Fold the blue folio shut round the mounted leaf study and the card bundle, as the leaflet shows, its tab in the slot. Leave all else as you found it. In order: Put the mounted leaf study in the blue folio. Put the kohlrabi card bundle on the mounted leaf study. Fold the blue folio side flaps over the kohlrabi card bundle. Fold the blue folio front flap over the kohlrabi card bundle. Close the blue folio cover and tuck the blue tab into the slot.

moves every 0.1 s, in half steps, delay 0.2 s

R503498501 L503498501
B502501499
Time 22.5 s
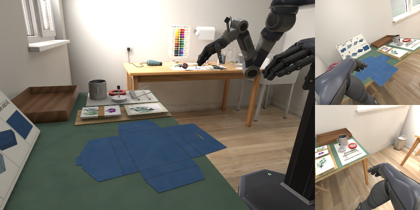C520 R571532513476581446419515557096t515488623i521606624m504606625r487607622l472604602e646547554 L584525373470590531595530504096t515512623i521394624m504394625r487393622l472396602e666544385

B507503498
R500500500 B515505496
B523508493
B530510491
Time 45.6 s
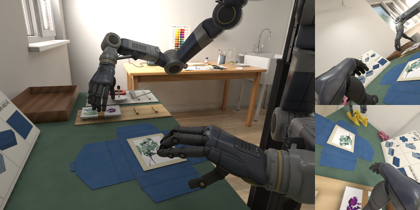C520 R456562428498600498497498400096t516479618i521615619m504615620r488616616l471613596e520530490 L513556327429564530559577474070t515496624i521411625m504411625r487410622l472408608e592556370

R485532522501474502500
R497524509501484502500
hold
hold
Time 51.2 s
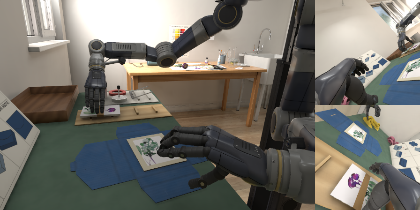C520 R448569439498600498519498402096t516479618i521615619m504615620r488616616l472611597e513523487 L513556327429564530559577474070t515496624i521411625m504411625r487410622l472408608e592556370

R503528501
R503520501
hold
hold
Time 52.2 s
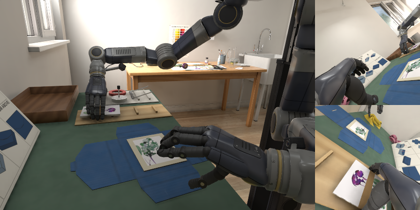C520 R448575439498600498519498402096t515479618i521614619m504615620r488615616l472611598e513524486 L513556327429564530559577474070t515496624i521411625m504411625r487410622l472408608e592556370

Rt500503501i500499500m500487501r500491501l501493503
Rr500495501l500498501
Rt500501500i500503499m500492501r500500501l500491503
Rt499508502i500499500m500498501r500499500l500505498
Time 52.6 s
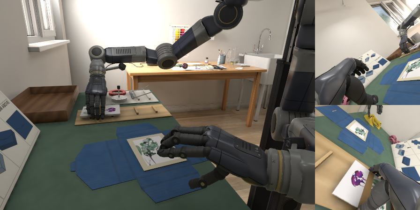C520 R448575439498600497519498402096t515485622i521605624m504604624r488603621l472596607e513524486 L513556327429564530559577474070t515496624i521411625m504411625r487410622l472408608e592556370

Rt499514503i500496501m500497501r500499500l500507497
Rt499517504i500494502m500495501
Rr500496501
Rt499512503i500494502m500493501
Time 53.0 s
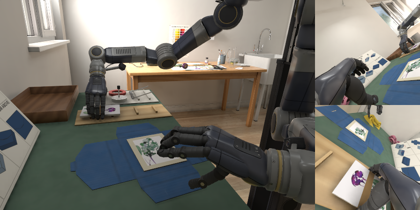C520 R448575439498600497519497402096t515486622i521606623m504603625r487604621l472597606e513524486 L513556327429564530559577474070t515496624i521411625m504411625r487410622l472408608e592556370

hold
Rt499513503
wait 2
R501484502
R503462501500504500500
R508444490500516500500e510498522
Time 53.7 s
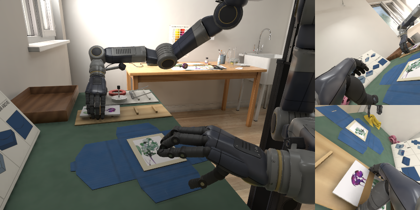C520 R448575439498600497519497402096t515487622i521606624m504603625r487604621l472600605e513524486 L513556327429564530559577474070t515496624i521411625m504411625r487410622l472408608e592556370

R518440481500528500500
R534460461500534500500
R550484441500536500500
R558496428500538500500
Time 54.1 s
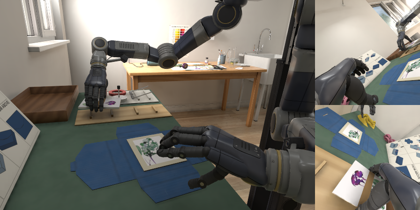C520 R449565437497600498507498400096t515487622i521606624m503603625r487604621l472600605e516525490 L513556327429564530559577474070t515496624i521411625m504411625r487410622l472408608e592556370

R558498428500538500500
R558498428500536500500
R558498428500536500500
R558500428499536498500e528530477
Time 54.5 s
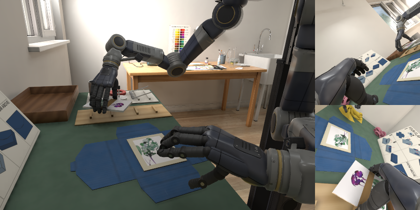C520 R461563423497600499479498402096t515487622i521606624m503603625r487604621l472600605e526535489 L513556327429564530559577474070t515496624i521411625m504411625r487410622l472408608e592556370

R559500430499536498500e523526473
R559498430500536500500e519524466
R559498430498536501500t498513503i499494502m501494501r501495501e513522461
R559498430500536500500
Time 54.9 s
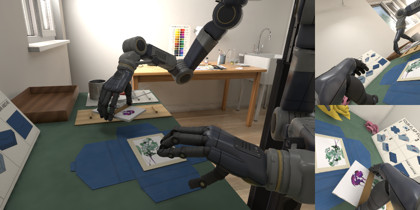C520 R473563407497600500453498412096t515487622i521606624m503603625r487604621l472600605e532542484 L513556327429564530559577474070t515496624i521411625m504411625r487410622l472408608e592556370

R557500430500538500500
R557498430500538500500
R558498431500536500500
R554506436498536501500
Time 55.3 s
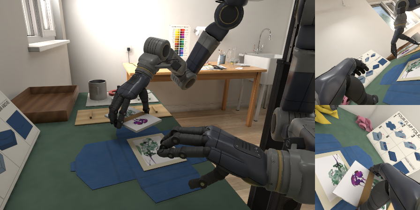C520 R486563392497600500430498428096t515486622i521606624m504603625r487604621l472600605e534546474 L513556327429564530559577474070t515496624i521411625m504411625r487410622l472408608e592556370

R547516443498536501500
R534528461500532500500
R518538481500528500500
R508528495500518500500
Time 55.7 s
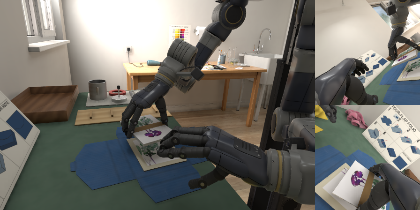C520 R497565377497600501413498450096t515486622i521606624m504603625r487604621l472600605e532546461 L513556327429564530559577474070t515496624i521411625m504411625r487410622l472408608e592556370

R504510499
R501500502
hold
hold
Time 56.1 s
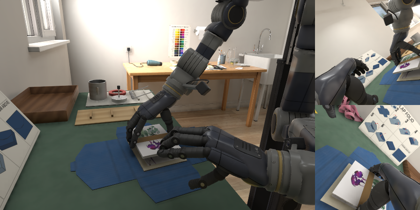C520 R499570374497600502407498463096t515486622i521606624m504603625r487604621l472600605e533547457 L513556327429564530559577474070t515496624i521411625m504411625r487410622l472408608e592556370

R503508501
R504520502e504502507
R504522502
R502516503t499512503i500496501m500495500r501496501
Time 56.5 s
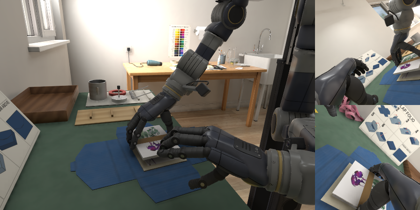C520 R499572374497600502407498462096t515486622i521606624m504603625r487604621l472600605e533547457 L513556327429564530559577474070t515496624i521411625m504411625r487410622l472408608e592556370

R504510502t500505501i500498500m500498500r500498500
Rt500499500i500501500m500501500r500501500
R501498502t500498499i500502499m500502500r500502500l500502499
Rt500497499i500503498m500503500r500502500l500503499
